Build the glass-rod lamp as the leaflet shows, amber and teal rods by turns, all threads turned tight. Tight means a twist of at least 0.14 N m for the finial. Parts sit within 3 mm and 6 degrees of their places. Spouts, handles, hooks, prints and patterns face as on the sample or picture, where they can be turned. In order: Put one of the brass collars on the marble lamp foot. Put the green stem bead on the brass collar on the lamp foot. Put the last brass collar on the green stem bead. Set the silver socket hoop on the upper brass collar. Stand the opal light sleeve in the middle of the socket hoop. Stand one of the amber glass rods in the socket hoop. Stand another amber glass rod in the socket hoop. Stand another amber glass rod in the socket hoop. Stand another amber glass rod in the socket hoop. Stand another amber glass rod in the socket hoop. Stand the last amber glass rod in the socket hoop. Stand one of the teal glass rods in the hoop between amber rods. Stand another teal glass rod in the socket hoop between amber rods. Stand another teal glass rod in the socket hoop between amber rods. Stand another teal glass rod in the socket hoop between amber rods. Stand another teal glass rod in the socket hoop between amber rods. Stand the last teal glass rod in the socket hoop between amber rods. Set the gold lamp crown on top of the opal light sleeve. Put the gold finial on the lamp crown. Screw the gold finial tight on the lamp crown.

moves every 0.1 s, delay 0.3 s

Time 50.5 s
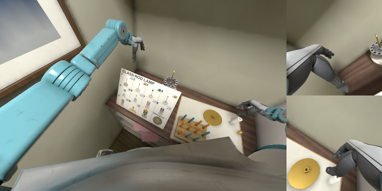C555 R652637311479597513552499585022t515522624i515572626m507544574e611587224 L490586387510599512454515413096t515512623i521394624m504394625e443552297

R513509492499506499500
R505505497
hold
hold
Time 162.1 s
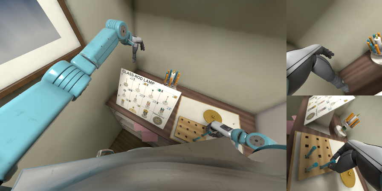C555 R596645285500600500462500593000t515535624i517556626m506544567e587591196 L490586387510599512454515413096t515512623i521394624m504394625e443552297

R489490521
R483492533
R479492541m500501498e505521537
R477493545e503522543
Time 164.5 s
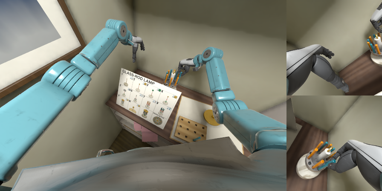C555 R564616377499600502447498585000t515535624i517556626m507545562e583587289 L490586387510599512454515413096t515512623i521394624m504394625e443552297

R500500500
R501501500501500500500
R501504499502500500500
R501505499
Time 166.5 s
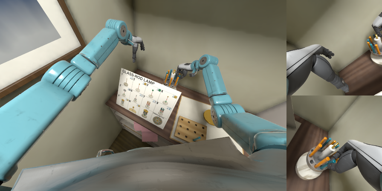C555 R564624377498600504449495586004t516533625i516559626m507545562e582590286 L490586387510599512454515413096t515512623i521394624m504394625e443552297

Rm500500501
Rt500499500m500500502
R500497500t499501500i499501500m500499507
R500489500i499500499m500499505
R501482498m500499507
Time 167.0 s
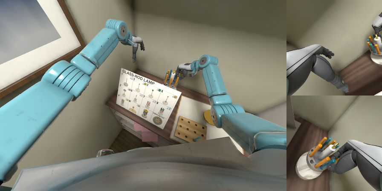C555 R564624377498600504449495586009t516530625i516562626m507545563e582590286 L490586387510599512454515413096t515512623i521394624m504394625e443552297

R502483491m500500505
R504488481t500499500i500501500m500500505
R508495466499500500500e511514474
R511500454
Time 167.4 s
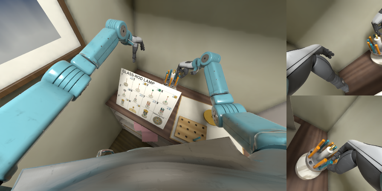C555 R565618376498600504449495586007t516531625i516562625m507543571e584590286 L490586387510599512454515413096t515512623i521394624m504394625e443552297

R512504448499500499500
R513507446
R513509446499501500500
R513511447498501500500e510510449
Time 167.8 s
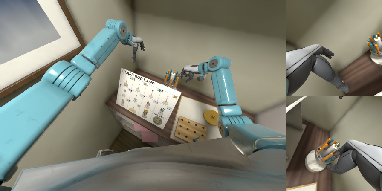C555 R569617358499600504449496586009t515530625i516563625m507544574e590597271 L490586387510599512454515413096t515512623i521394624m504394625e443552297

R513513447e506508449
R512514447498500500500e504504446
R511514447e501501445
R511515447
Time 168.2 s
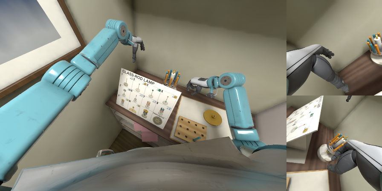C555 R575622335499600503450497587009t515530625i516563625m507544574e595601248 L490586387510599512454515413096t515512623i521394624m504394625e443552297

R509515447498500500500
R508514447
R507514447499501499500
R506514447e480483445
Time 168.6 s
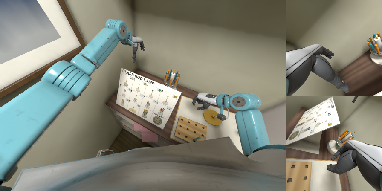C555 R579628312499600501450498587009t515530625i516563625m507544574e594600223 L490586387510599512454515413096t515512623i521394624m504394625e443552297

R505515449e477481449
R504516455499500500500e481478457
R503515468e493479470
R501513482e502483482
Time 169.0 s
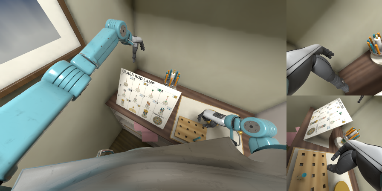C555 R582634289500600501451499587009t515530625i516563625m507544574e586593199 L490586387510599512454515413096t515512623i521394624m504394625e443552297

R500508492e504491493
hold
hold
R497505499
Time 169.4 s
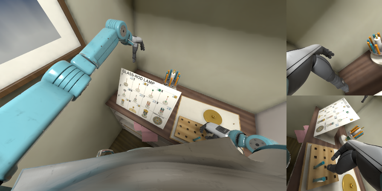C555 R583639279500600500451500587009t515530625i516563625m507544574e585586190 L490586387510599512454515413096t515512623i521394624m504394625e443552297

R495512498
R493518497e498499498
R494521496e504496498
R496519497e503498499
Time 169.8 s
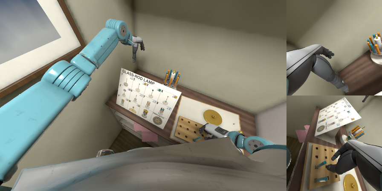C555 R581641279500600500451500587009t515530625i516563625m507544574e583586189 L490586387510599512454515413096t515512623i521394624m504394625e443552297

R498514498t500504500i500498500
R499507500500501500500t500506500i500495500
R500502500500503500500
R500500500500504500500t499505500i500495500e498499498
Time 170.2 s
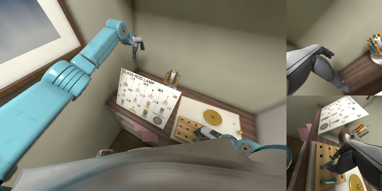C555 R580649277500600500451500587008t515531625i516563625m507544574e584585189 L490586387510599512454515413096t515512623i521394624m504394625e443552297

R500500500500503500500t500501500i500499500e502497498
R500500500t500507498i501493498m500500499e502498499
Rt501512495i502488495m500500497e500499500
Rt502516494i503485494
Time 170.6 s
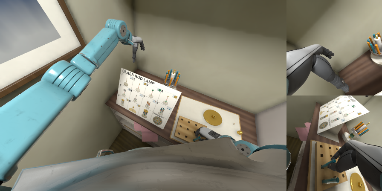C555 R580650277500600500455500589002t515535625i516559626m507544574e584585189 L490586387510599512454515413096t515512623i521394624m504394625e443552297

Rm500500497
R500498500t502516495i503485495m500500497
R500491500m500500497
R500483500m500500497
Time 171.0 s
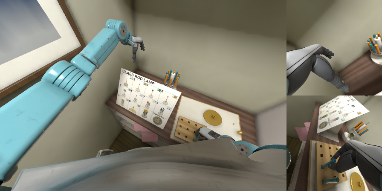C555 R580650278500600500455500589000t515536624i517558625m507544571e584585189 L490586387510599512454515413096t515512623i521394624m504394625e443552297

R500477501
R501473503i501484494m500500497
R503472513500499500500
R504472525500496500500t502515495m500500497
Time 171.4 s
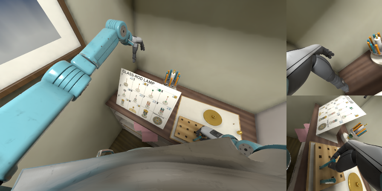C555 R580644278500600500455500589000t515537624i518558626m507544567e585584188 L490586387510599512454515413096t515512623i521394624m504394625e443552297

R505471536500494500500
R505470543500493500500
R504469546500492501500m500501498
R502469547500491501500e535504559
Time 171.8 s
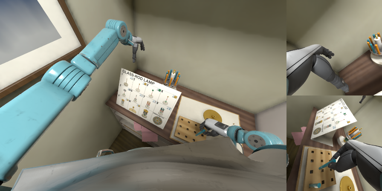C555 R581631287500600500450500587000t516537624i516558625m507544564e595585197 L490586387510599512454515413096t515512623i521394624m504394625e443552297

R499469547500491500500e530499561
R497469546501491500500
R494469546501490500500
R491469545501488500500
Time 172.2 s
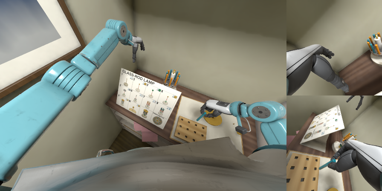C555 R582618308500600500440500580000t516537624i516558625m507545562e611587222 L490586387509599512454515413096t515512623i521394624m504394625e443552297

R486468543501487501500
R481467540501487501500
R474467537501486501500e496484558
R468468533501485501500e485491558
